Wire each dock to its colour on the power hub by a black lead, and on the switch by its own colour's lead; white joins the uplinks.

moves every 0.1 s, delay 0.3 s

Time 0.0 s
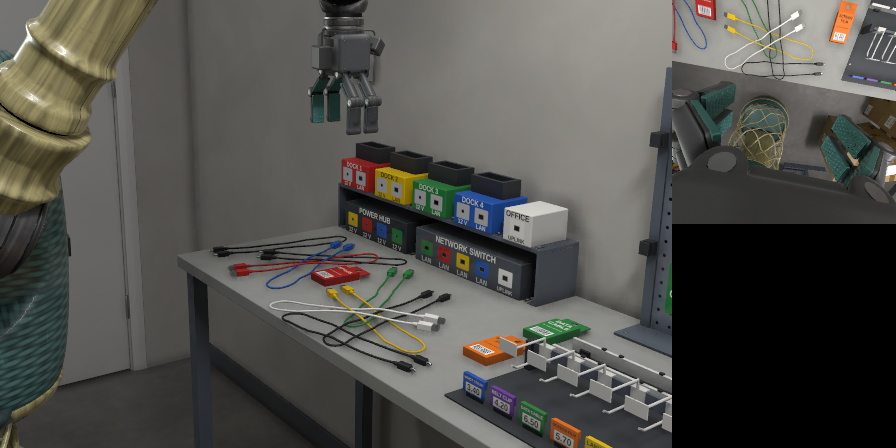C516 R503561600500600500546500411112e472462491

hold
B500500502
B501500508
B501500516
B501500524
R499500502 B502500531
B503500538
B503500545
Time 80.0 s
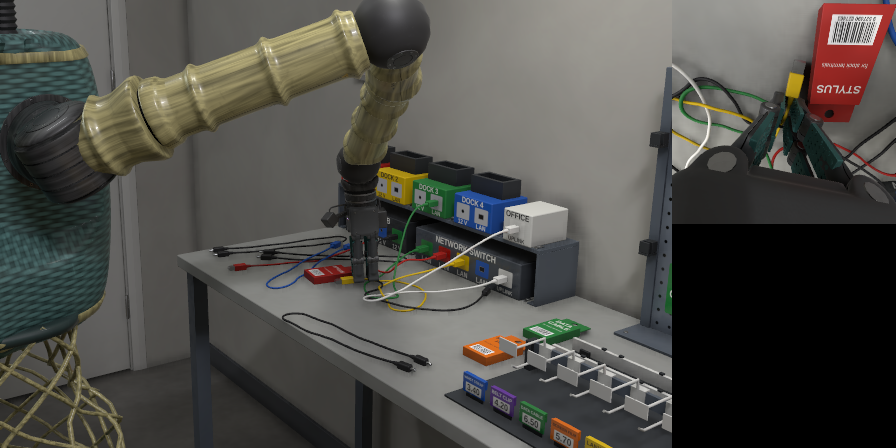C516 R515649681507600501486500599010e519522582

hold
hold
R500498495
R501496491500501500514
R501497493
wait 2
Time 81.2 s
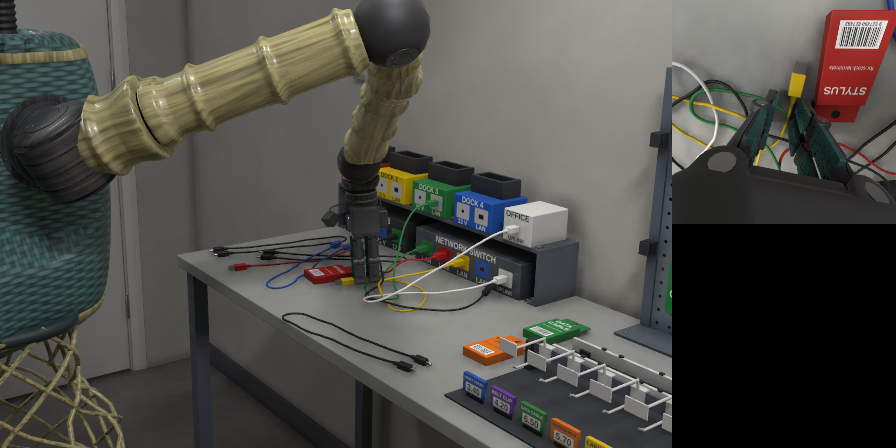C516 R515648678507600501487500599024e519521580

Re501504499
hold
hold
R500499501500500500476
hold
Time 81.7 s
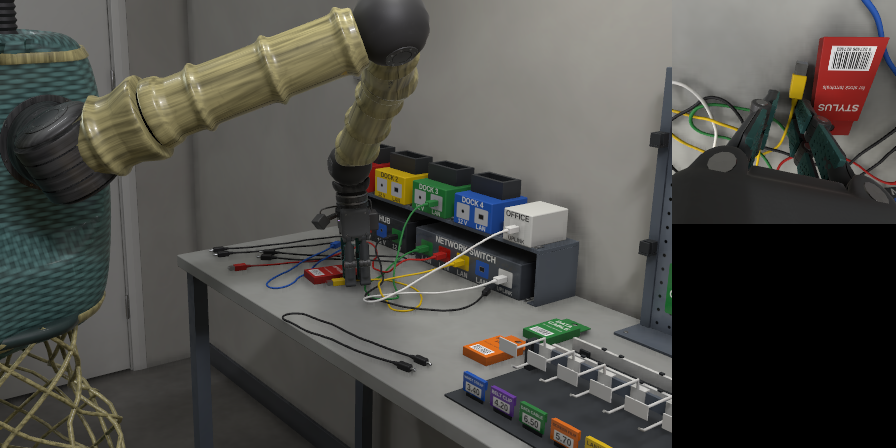C516 R511649677507600501487500599024e519521581

hold
hold
hold
R499500500
hold
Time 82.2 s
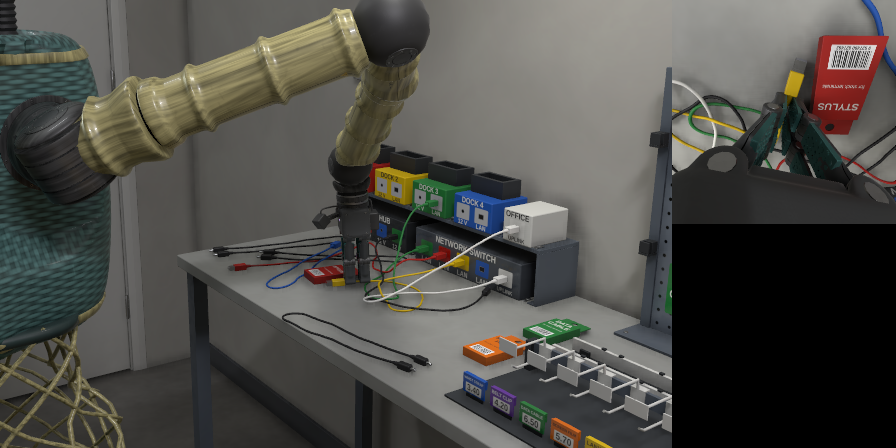C516 R511649677507600501487500599006e519521580

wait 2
R497499496
R494499491
R491499486
R490499484
R491500487
R494501492500500500514e500502494
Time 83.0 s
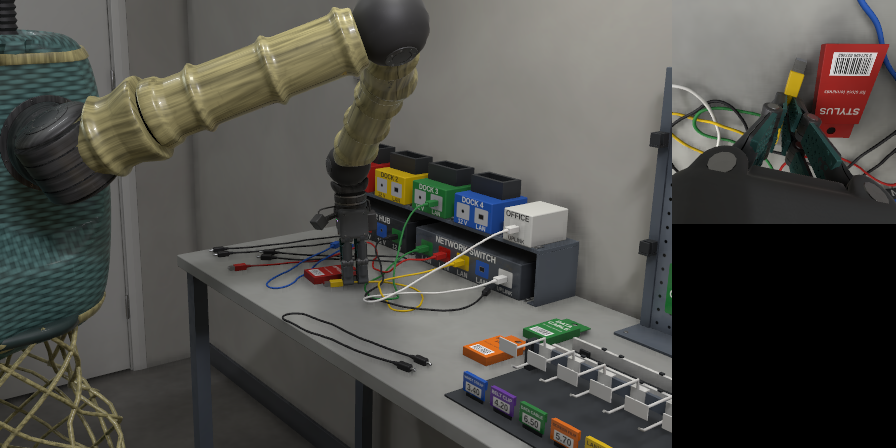C516 R510649676507600501487500599006e519521579

Re501503496
R499500499
hold
R499498500
R499493501499500501500
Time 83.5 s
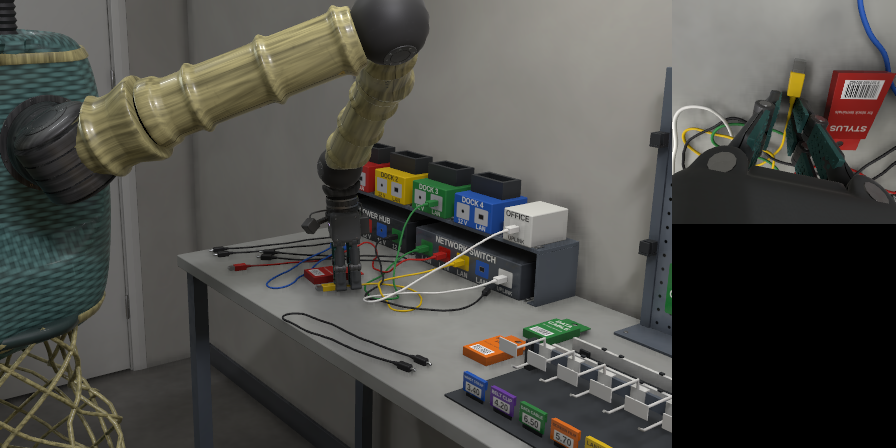C516 R506649670508600501487500599021e518520574

R499487500499500502524
R495482500500500504500
R489481499500500505500
R488485498499500503500e498497492
R490489499499499502500e499498495
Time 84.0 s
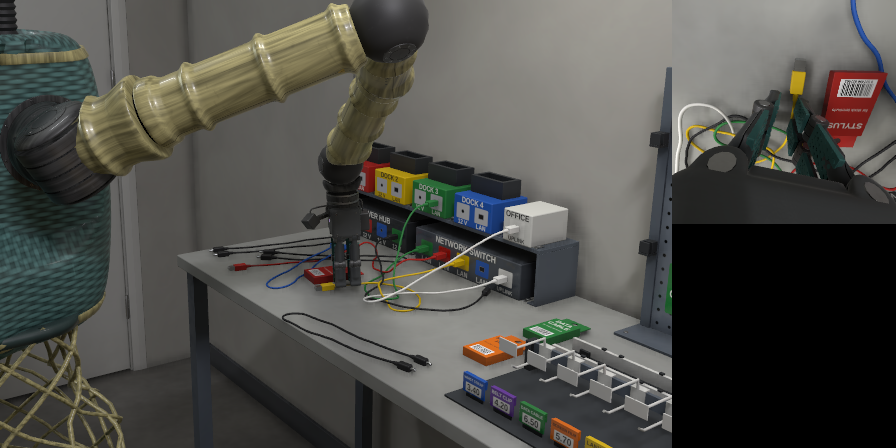C516 R506646670506600500487500599025e517519573

R494494500
hold
hold
hold
R499504502500496500482
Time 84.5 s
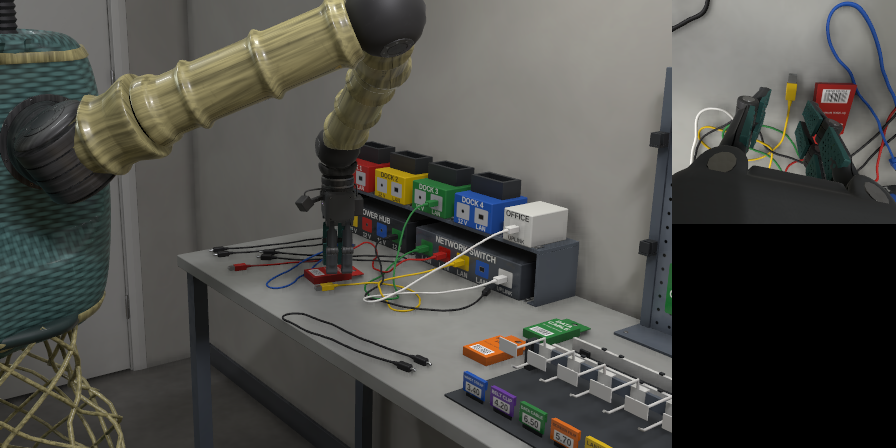C516 R501639669500600500486500599044e516517569

R498509505500492500500
R498517506500487500500
R498522505500485500500
R498521502500489500500e506514508
R499514500
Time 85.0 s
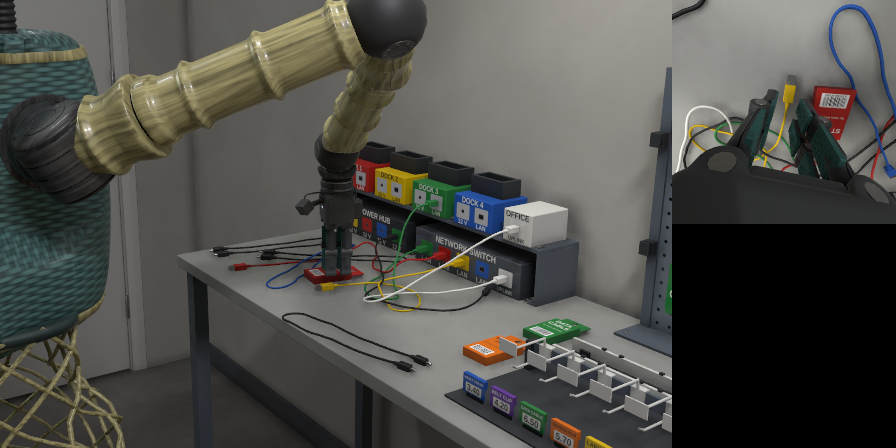C516 R501642671500600500478500598026e517518571

hold
R500501500
hold
R500500500500500500474
hold
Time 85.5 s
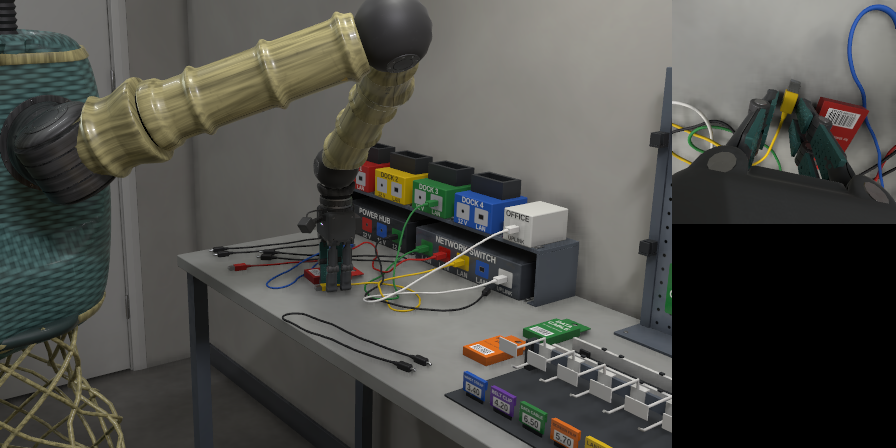C516 R500650671500600500466500594026e519523575

hold
hold
hold
hold
R500488501500501500500
R500475501500505500500
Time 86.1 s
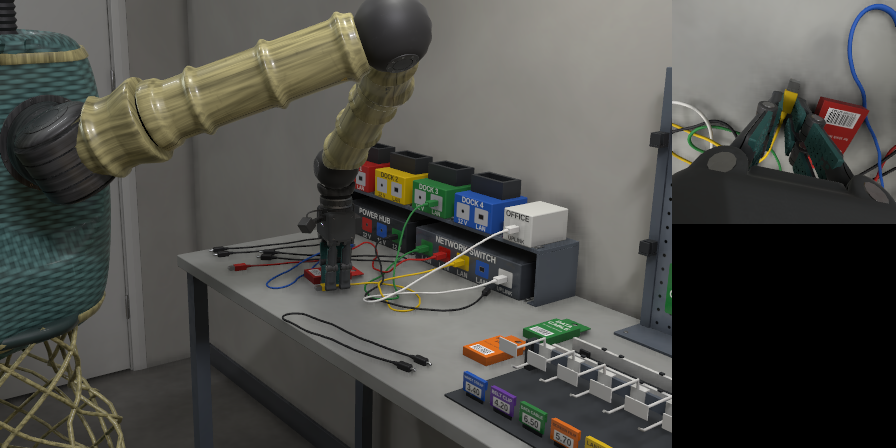C516 R500650671500600500466500594014e519523575

R499465501500515500500e492482488
R499462501500526500500e490480488
R501465503499531500500e490480494
R502469507499532501500
R503473512500532501500
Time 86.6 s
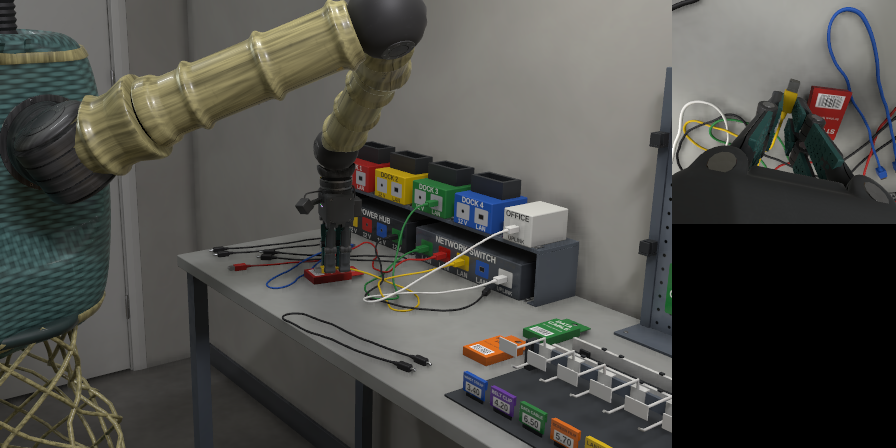C516 R500639671500600500481500598014e517518572

R504477515500531500500
R505482518500531500500e493484516
R505486520500532500500e494487518
R505490521500532500500e493487523
R506492522500532500500e493487524
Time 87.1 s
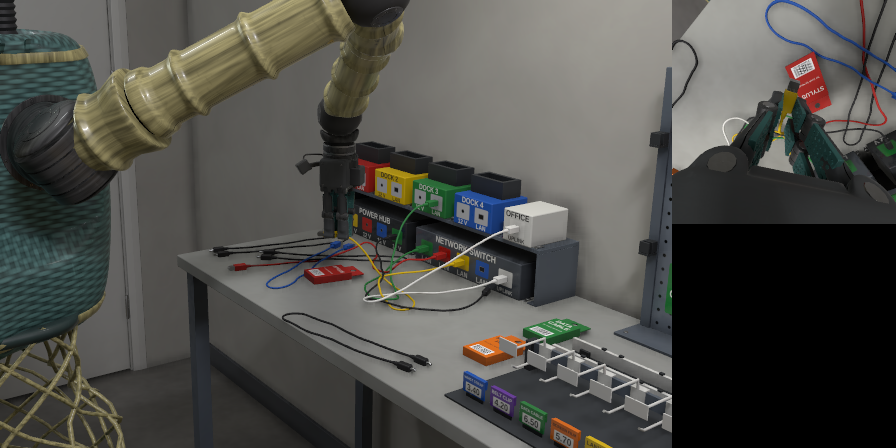C516 R502623677500600500540500592014e512506572

R506493522500532500500e493488525
R506494522500532500500e492488525
R506495522500532499500e491489526
R506495522500532499500e491489526
R506495522500532500500e490489526
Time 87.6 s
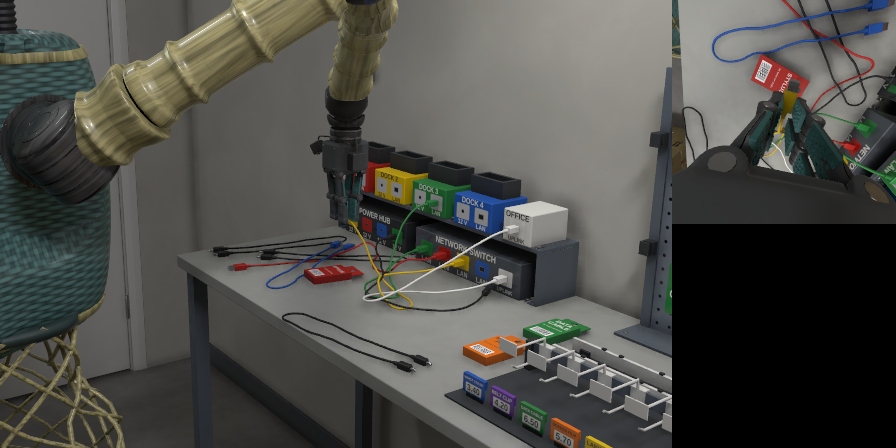C516 R505619688499600500585500553014e508499584

R506495522500531500500e490489526
R506495523500531500500e489490527
R506494524501532499500e488490527
R506494525501532499500
R507494526500532500500
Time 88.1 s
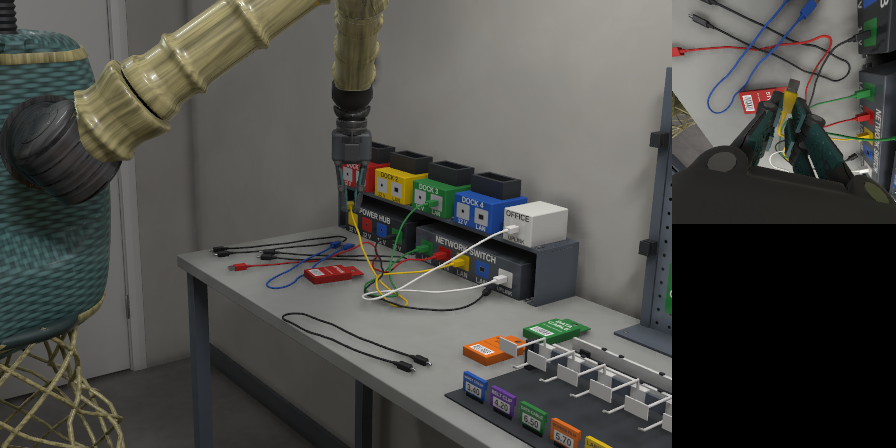C516 R508616700500600500600500496014e503493598

R510495528500532500500
R513497530500532499500e488498532
R520500532500530499500
R525504533501526500500
R524507526501516500500
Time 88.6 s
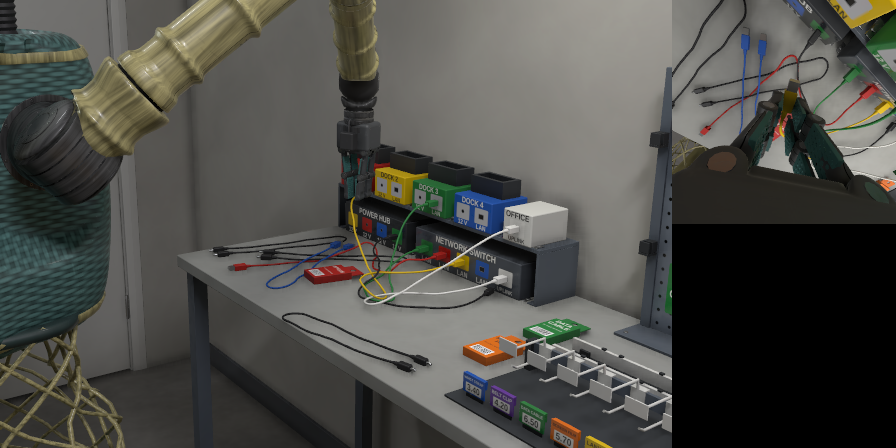C516 R512613715501600500579500439014e495489615

R519507516
R511504506
R504501501
R500500500500500499500
R499500500
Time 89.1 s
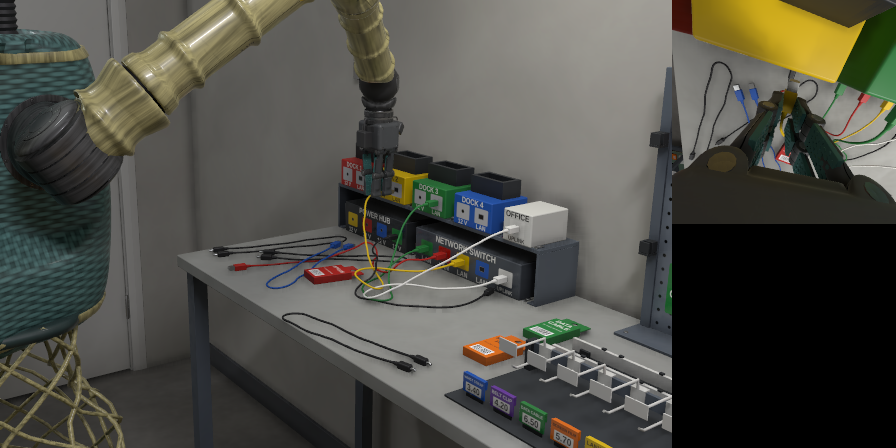C516 R523615728500600500557500418014e494495629

hold
hold
hold
R500499501
R501498503500500501500
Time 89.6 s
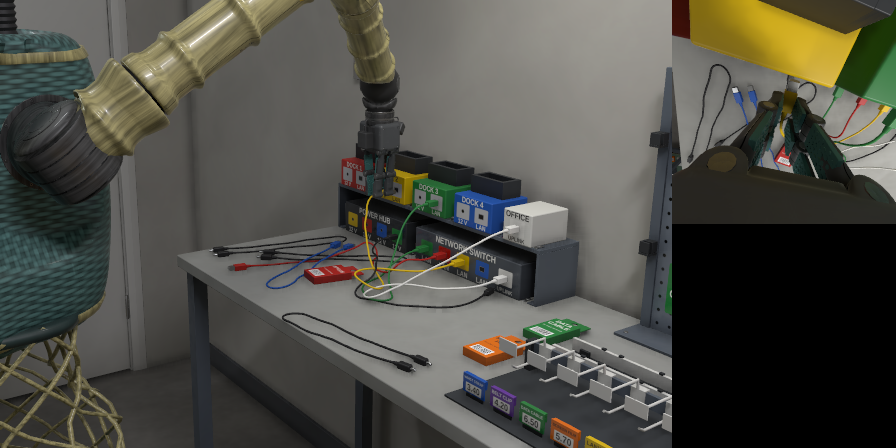C516 R524616728501600500557500418014e494495630

R502498504
R503499504
R504500503
R504500503
R505500503
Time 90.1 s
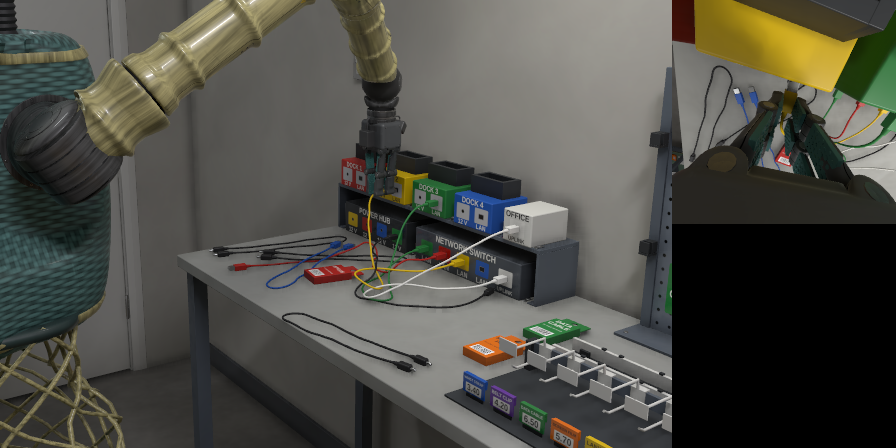C516 R525615729500600500557500418014e494496630

R505500504e503505500
R505500504
R506500504
R507501505
R508501506
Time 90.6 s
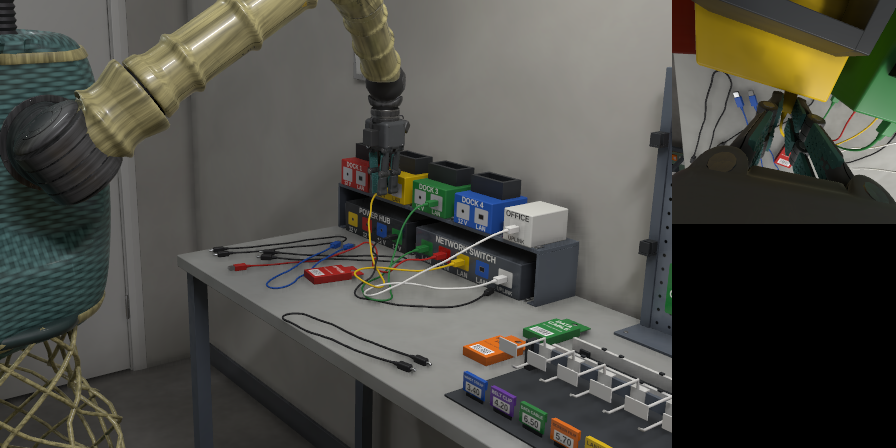C516 R526615731500600500556500417014e495497631

R507501505
hold
hold
R503501502
R501501501501500499514
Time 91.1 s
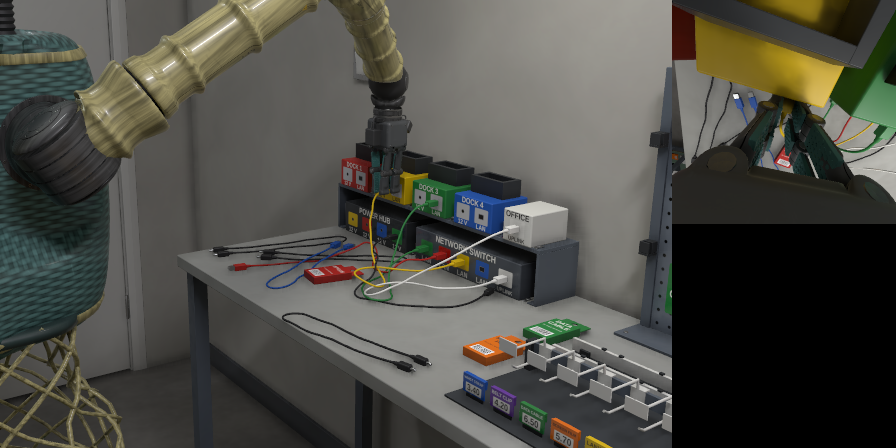C516 R527615731499600500556500417014e496499632

R500501500
hold
hold
R499497500
R498490499
R494482496500499499522
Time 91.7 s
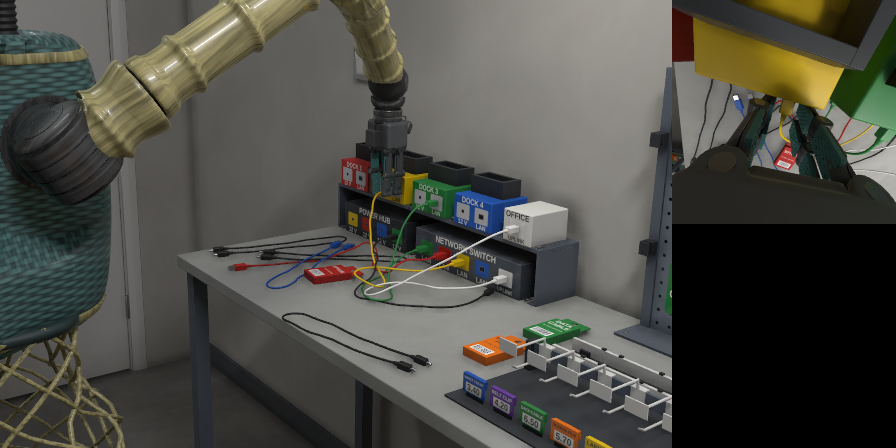C516 R528615732500600500556500417028e495498632

R484480490e493482485
R475484484501497499500e493479481
R469496482501492499500e493481482
R466509485502486498500
R468528496503480497500
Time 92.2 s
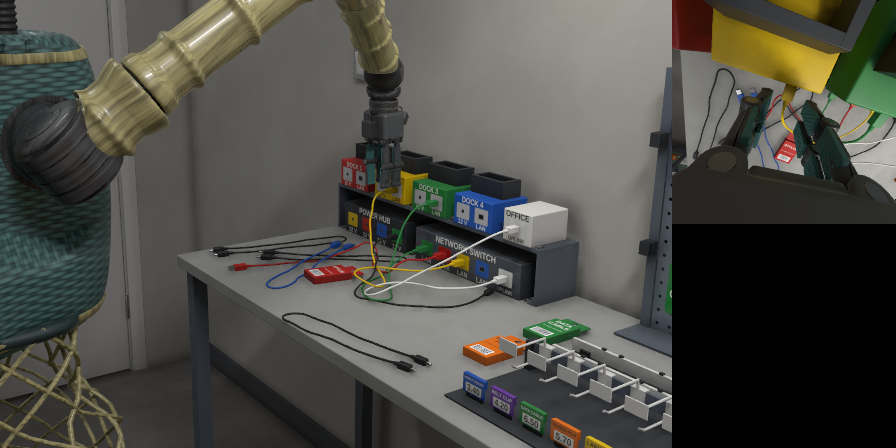C516 R524609729501600501557500418050e493493628

R474542507504476496500
R481548514504477497500e511522516
R487545516504480498500
R492532512504487499500
R495520508502493499500
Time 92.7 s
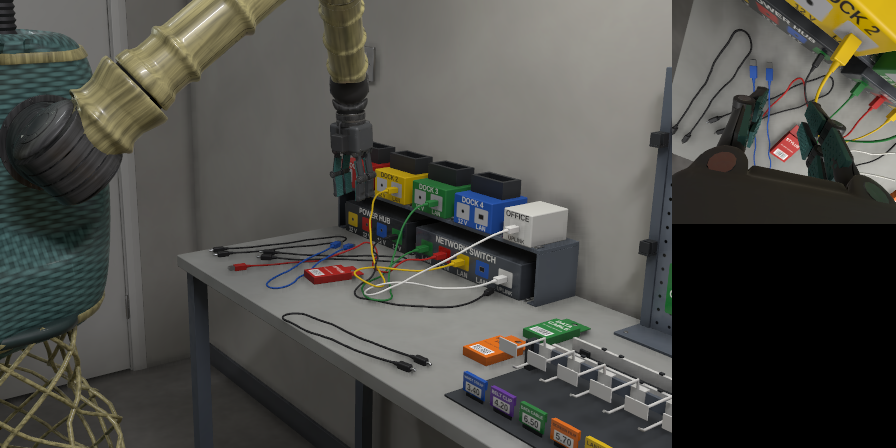C516 R508618725506600507578500438050e491489626

R497509504501497499500
hold
hold
hold
R501508502500501500471
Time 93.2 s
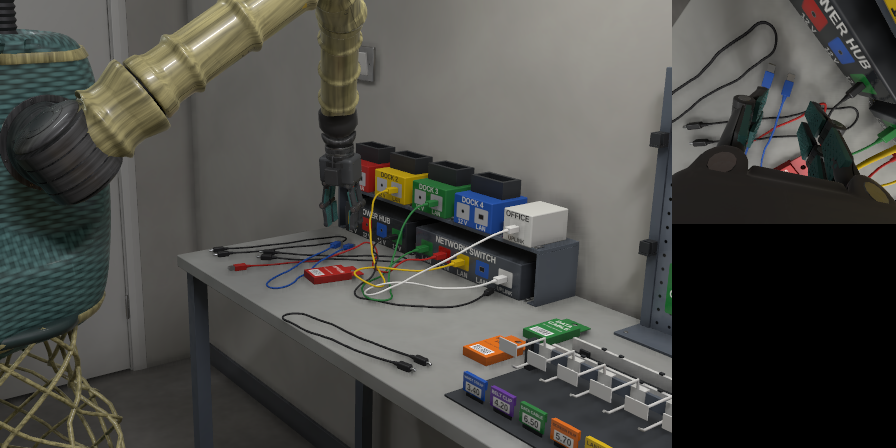C516 R504634731506599512590500457050e495498633

R501517503
R502529503500502500500e504517515
R502535503500503500500e504520518
R501529502e502516515
R500516501e500508509
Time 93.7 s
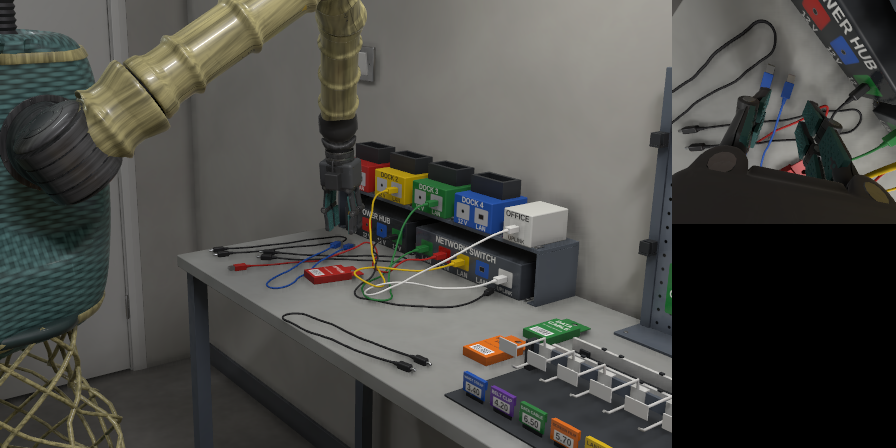C516 R504637731506599512590500456034e495500635

R499505500e499502503
Re499500501
hold
R500500500500500500479
hold
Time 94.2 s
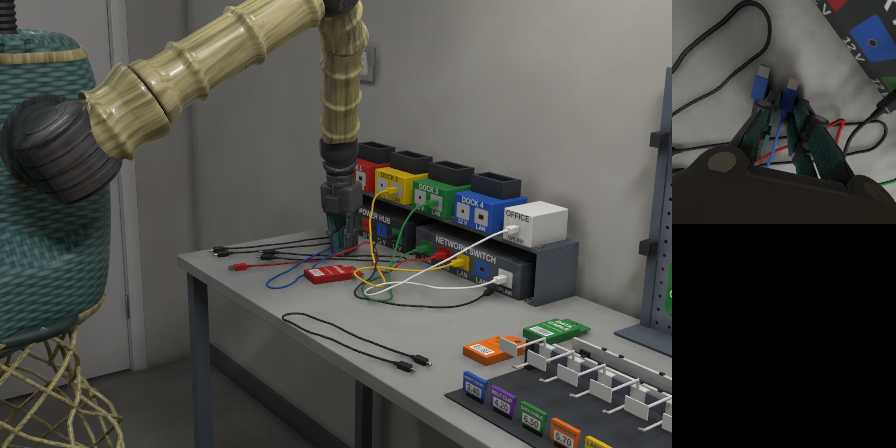C516 R505649732507599512589500454021e496507641

hold
hold
hold
hold
R500487500
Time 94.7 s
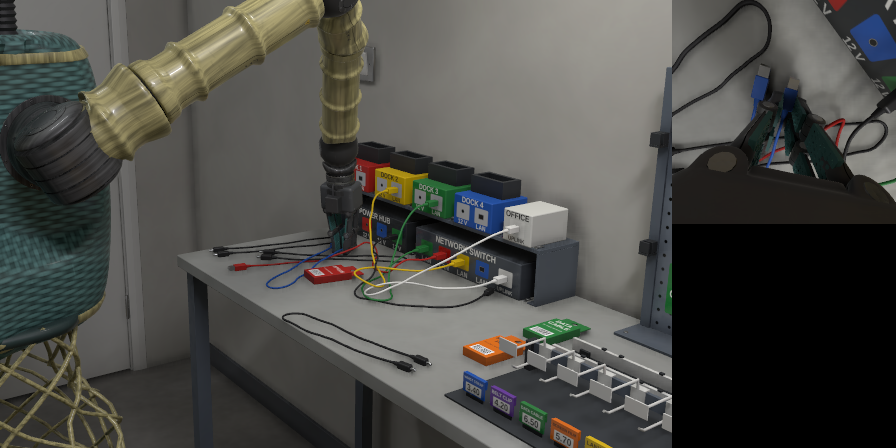C516 R505649732507599512589500454014e496507641

R500471500500501500500
R499452500500502500500e494475480
R499440499500504500500e492469474
R501437495500505500500e490467471
R503440488500506500500e490468468
R505457475500506500500e493473465
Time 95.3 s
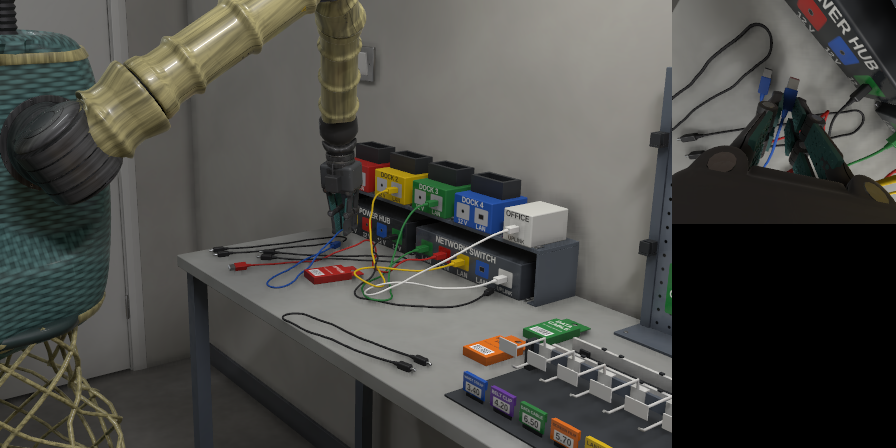C516 R505635732507599512588500452014e494500636

R509474464500505500500e497479462
R516487452500506500500e500484458
R523494445500507500500e503487454
R529497443500508500500e504492453
R535498444500509499500e505495454
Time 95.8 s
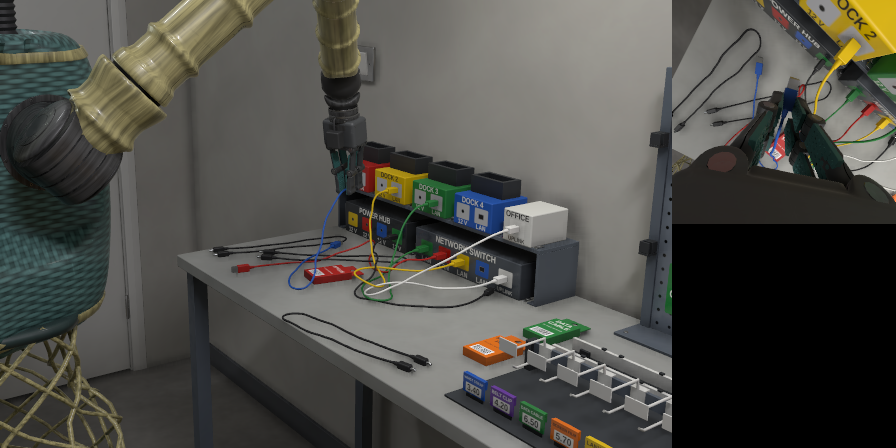C516 R508611719509599513582500443014e490484618

R539499446500509499500e505499455
R541499447500509500500e505501457
R543501448499508500500e506505460
R545503452499508499500e507507464
R544508458500507499500e509511471
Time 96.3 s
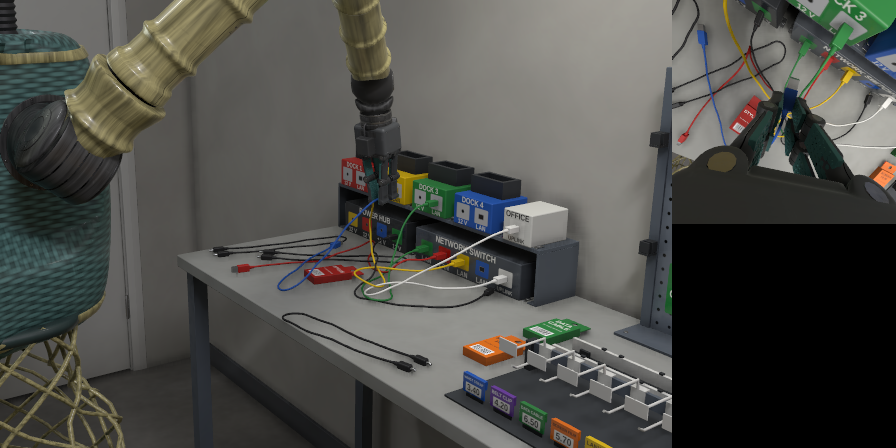C516 R526610689511599513572500431014e493480593

R541514466500506499500e510514480
R538527478500506499500e515519496
R534541490500506499500e520524513
R529553503500505499500e523528528
R523557510500504499500e523531535
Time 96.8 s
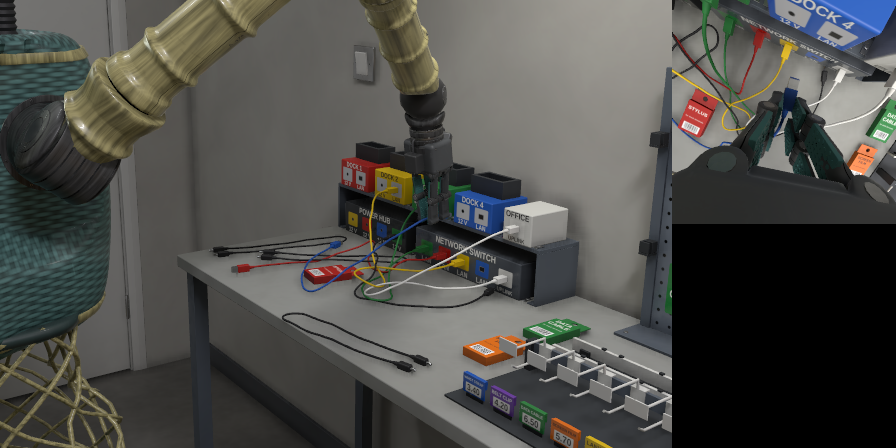C516 R550614666513599511563501422014e498486574

R515546511e517526530
R509530509e511519520
R504514505e506510510
R500504502500500499500e502503504
hold
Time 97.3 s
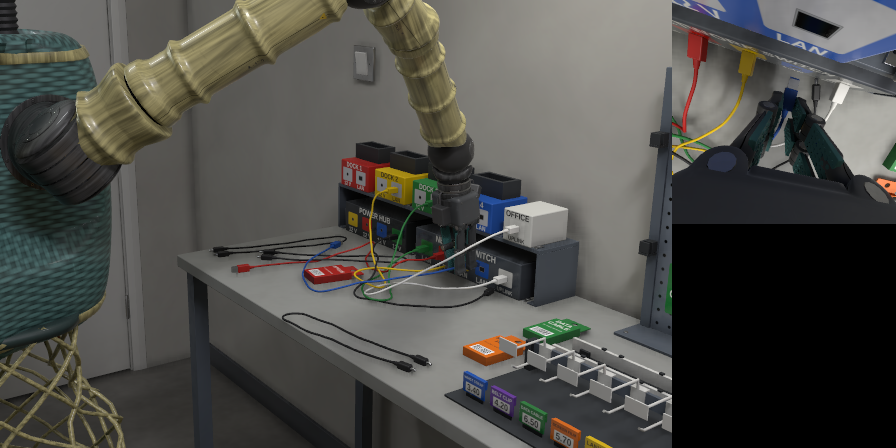C516 R563640668514599510557500418014e509501586

hold
hold
hold
R501500501
R502500502
R503500503
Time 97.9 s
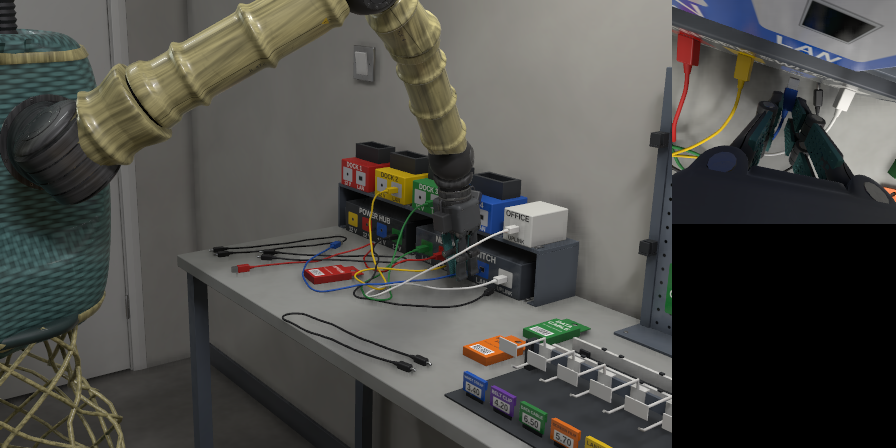C516 R563642669515598510557500418014e510503588

R504500503
R504500503
R504500503
R504500504
R505500504
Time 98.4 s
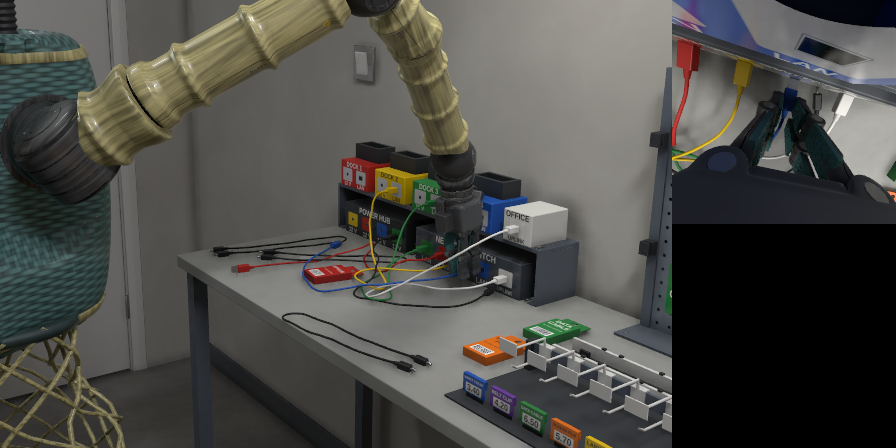C516 R565642670515598510557500418014e511504589

R505500505
R506500505
R508500506
R509500507
R509500507
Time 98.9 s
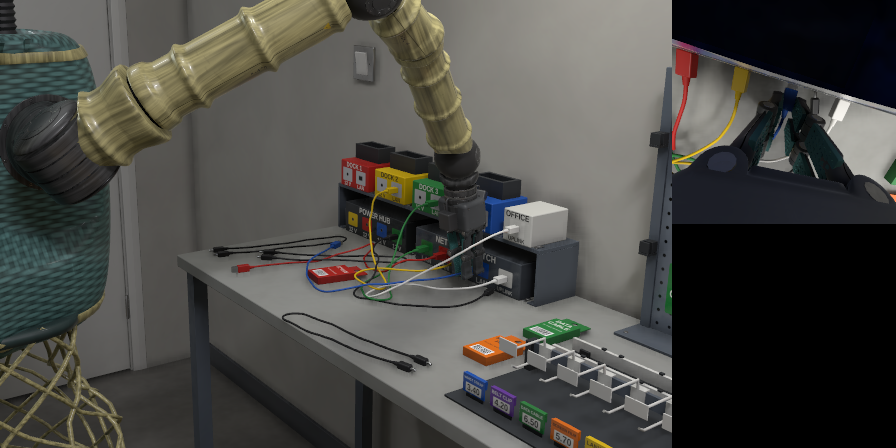C516 R566642671514598510557500418014e511505589

hold
hold
R504500503
R501500501501500499514
R500500501
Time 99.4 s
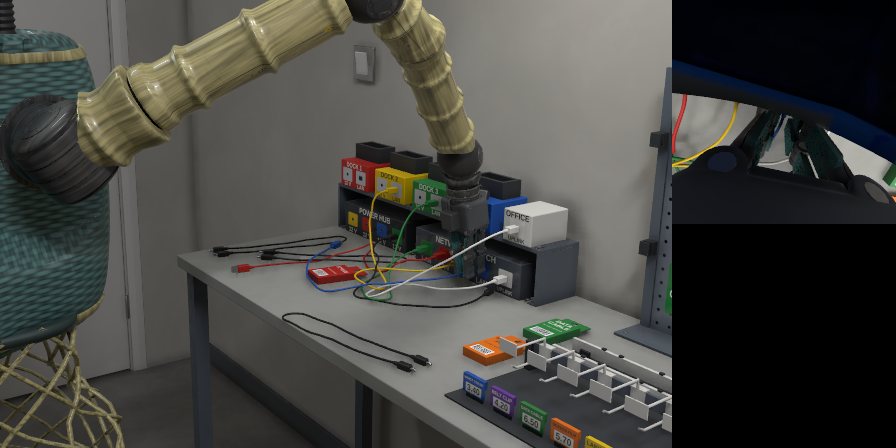C516 R567642671514599509557500418014e512506590

hold
hold
R499497500
R496487498
R492476495500501500522e492485487
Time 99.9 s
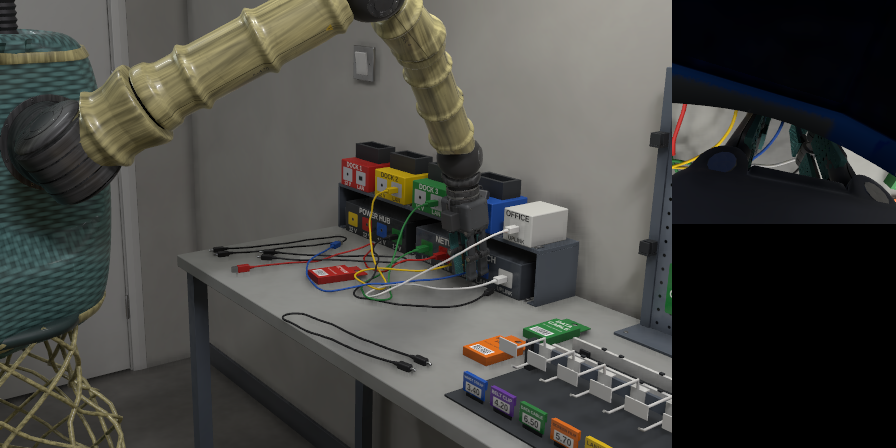C516 R567642672515598510557500418028e512506590

R481464488499504502500e485476481
R471459480497509505500e480469478
R466464471495515509500e480472476
R466475463494520512500e485480475
R470494454494523515500e492492472
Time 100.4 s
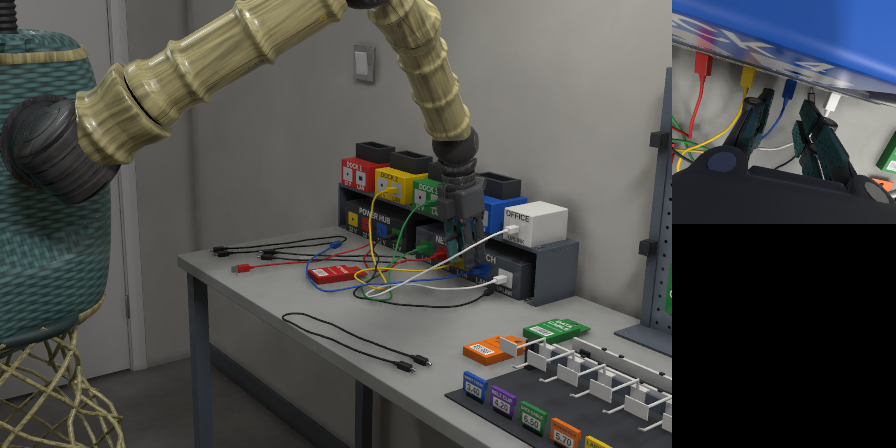C516 R563633669514599509555500416046e508499585

R477510449495523515500e500503470
R483522456497518512500e505511474
R488525468498512509500e507513483
R493522483e507512494
R497515494e506508501
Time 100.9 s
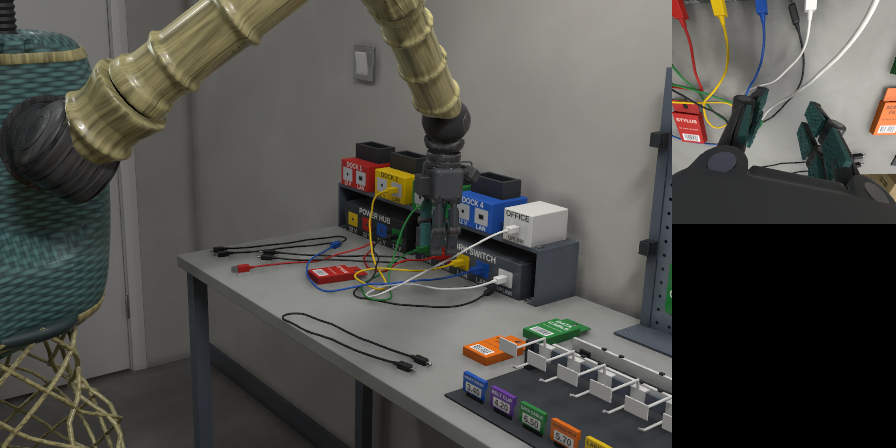C516 R547624648495600499522501402050e501490570

R499508499e504504503
hold
hold
R500500500500501500500
hold
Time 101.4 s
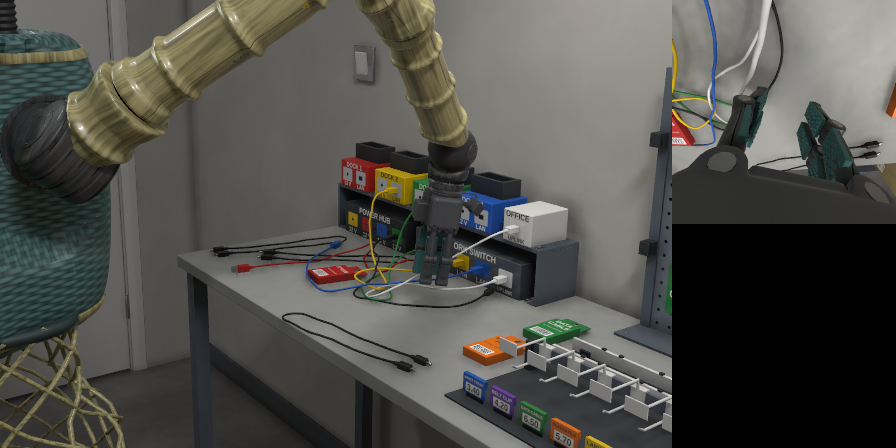C516 R544634639487599499512500401050e504495566

R499500501500501500466
R500506506500504502500
R501515511499507503500
R502527515499511504500
R503533515500512505500e517526516
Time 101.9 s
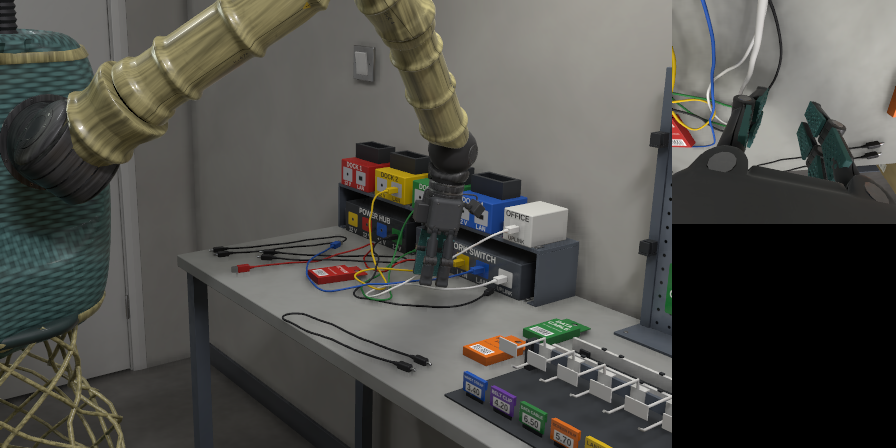C516 R544634639486599499511500401049e504495566

R501527508501508503500e514523508
R500517502501503501500
R499506500
R499501501
hold
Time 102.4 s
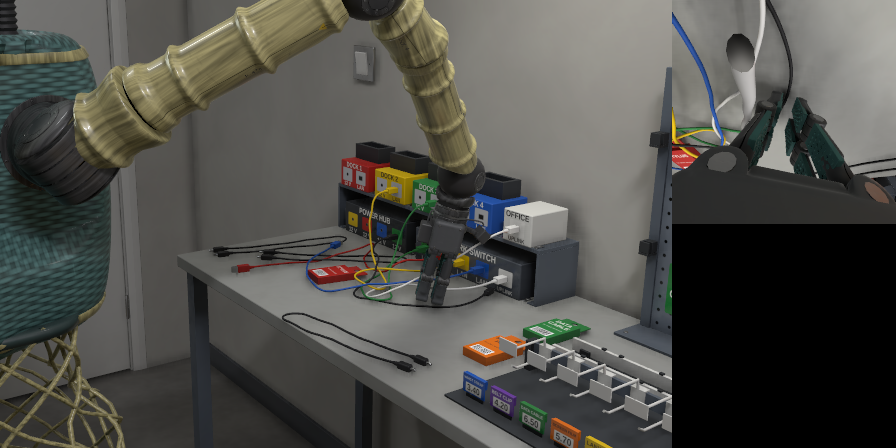C516 R545647645479598501494500400016e511505574

R500500500500500500484
hold
hold
hold
hold
